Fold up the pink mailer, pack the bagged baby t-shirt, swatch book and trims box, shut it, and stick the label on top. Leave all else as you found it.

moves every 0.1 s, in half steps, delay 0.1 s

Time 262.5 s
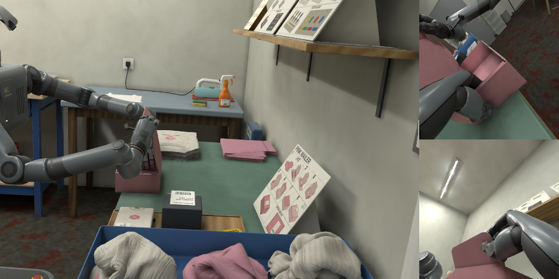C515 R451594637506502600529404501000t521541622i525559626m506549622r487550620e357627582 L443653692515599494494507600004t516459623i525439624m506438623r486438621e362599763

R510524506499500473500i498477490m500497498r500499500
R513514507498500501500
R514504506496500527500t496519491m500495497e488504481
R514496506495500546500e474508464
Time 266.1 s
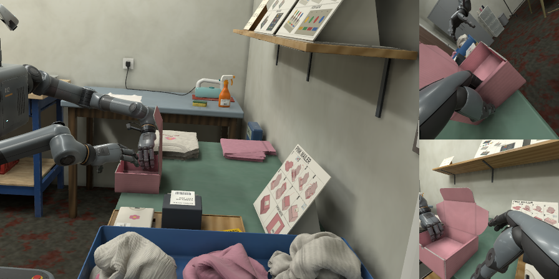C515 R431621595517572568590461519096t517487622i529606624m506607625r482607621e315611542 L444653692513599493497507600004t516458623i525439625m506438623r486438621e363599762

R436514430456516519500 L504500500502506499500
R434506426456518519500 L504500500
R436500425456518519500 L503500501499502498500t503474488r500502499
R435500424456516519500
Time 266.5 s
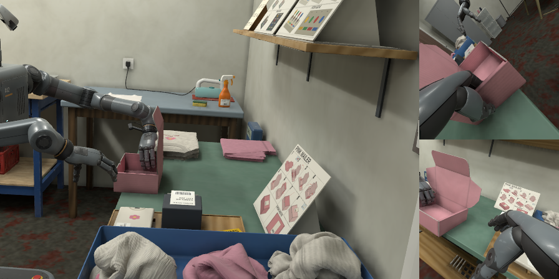C515 R417625579512592538597480517096t517487622i529606624m506607625r482607621e300596536 L445653692513599494500507600004t516458623i525439625m506438623r486438621e365599761

R439504428459516517500
R446510436464514517500
R461512453473510512500
R478512471483506507500
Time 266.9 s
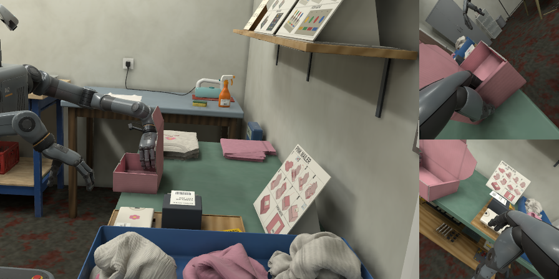C515 R403627563503600508600496508096t517487622i529606624m506607625r482607621e290589536 L445653692514599493501507600004t516459623i525439625m506438623r486438621e364599761

R491508487
hold
R499500498
hold
hold
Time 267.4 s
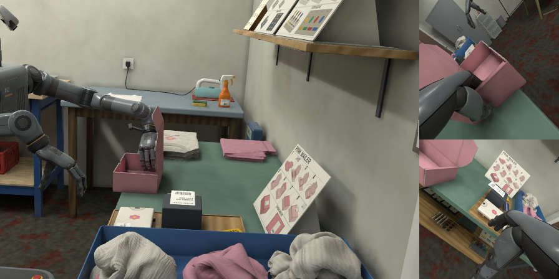C515 R400628558500600500600500506096t517487622i529606624m506607625r482607621e288589536 L445653692514599493501507600004t516459623i525439625m506438623r486438621e364599761

hold
L498498501
R496498502
L497498499
hold
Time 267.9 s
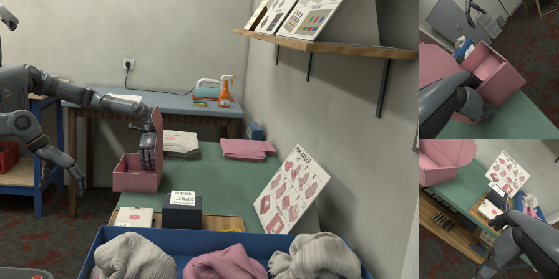C515 R400628559500600501600500506096t517487622i529606624m506607625r482607621e288589536 L445652692514599493501507600004t516459623i525439625m506438623r486438621e364599761

hold
hold
B505500500
B516500500
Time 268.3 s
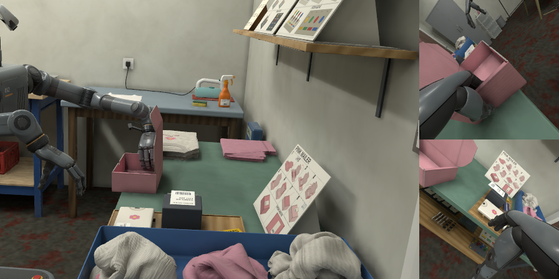C515 R400628559500600501600500506096t517487622i529606624m506607625r482607621e288589536 L445652691514599493501507600004t516459623i525439625m506438623r486437621e364599761

L503502501 B529500500
B542500500
B552500500
B557500500
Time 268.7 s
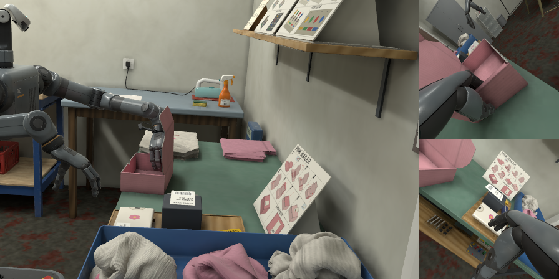C515 R414628559501600501600499506096t517487622i529606624m506607625r482607621e300589536 L459652692514599493501507600004t515459623i525440624m506437623r486436621e376599761

B560500500
B557500500
B553500500
B545500500
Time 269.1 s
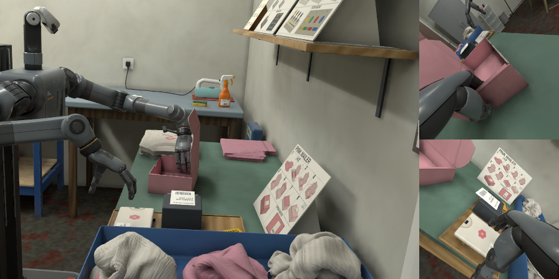C515 R440628558500600501600500506096t517487622i529606624m506607625r482607621e325589536 L485653692514599493501507600004t515459623i525440624m506437623r486436621e401599761

Lt506474488 B533500500
B520500500
R493496499500500500500
hold
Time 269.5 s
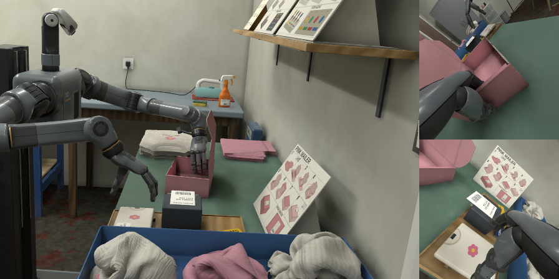C515 R454629558500600501600500506096t517487622i529606624m506607625r482607621e341589536 L498653691514599493501507600004t515459623i525440624m506437623r486436621e417599761

hold
hold
hold
hold
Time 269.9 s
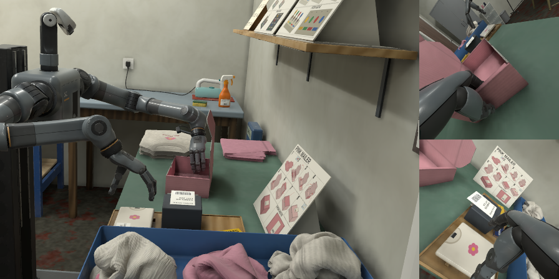C515 R452628558500600500600500506096t517487622i529606624m506607625r482607621e341589536 L497652691514599493501507600004t515459623i525440624m506437623r486436621e417599761

hold
hold
hold
hold
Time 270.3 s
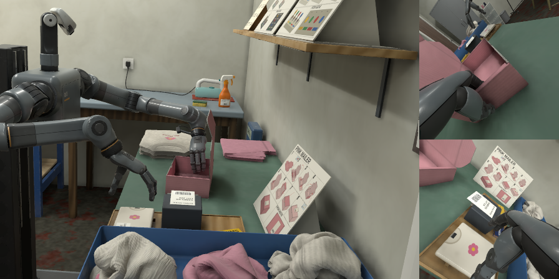C515 R452628558500600500600500506096t517487622i529606624m506607625r482607621e341589536 L497652692514599493501507600004t515459623i525440624m506437623r486436621e417599761

R502508499 L500500500
R503516501 L498500501500498500500
R504524500 L496500500500496500500
R506526499499502498500 L494500501500496500500
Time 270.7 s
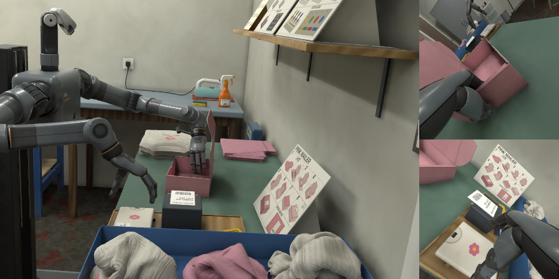C515 R453631558500600500600500506096t517487622i529606624m506607625r482607621e341589536 L497652692514599493500507600004t515459623i525440624m506437623r486436621e417599761

R504520500 L494500501500496500500
R502510499 L494500501500496500500
L496502500500496500500
hold
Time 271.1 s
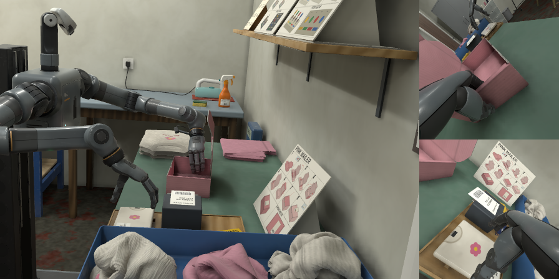C515 R454634558500600500600500505096t517487622i529606624m506607625r482607621e342589536 L496653692514599494497507600004t515459623i525440624m506437623r486436621e415599763

L498500501500498500500
hold
L500500500
hold
Ri500501500
Rt500497499i500505498m500502499
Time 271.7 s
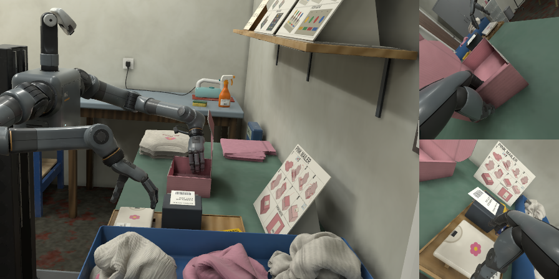C515 R454634558500600500600500505096t517487622i529606623m506607625r482607621e342589536 L496653692514599494495507600004t515459623i525440624m506437623r486436621e415599763

Rt500489495i501512494m500508495r500505498
Rt500481489i502519487m500512492r499511494
Rt500480487i502517488m500519487r498519487
Rt500487490i502513488m500513490
Rt500494494i501507493m500510492r499508493
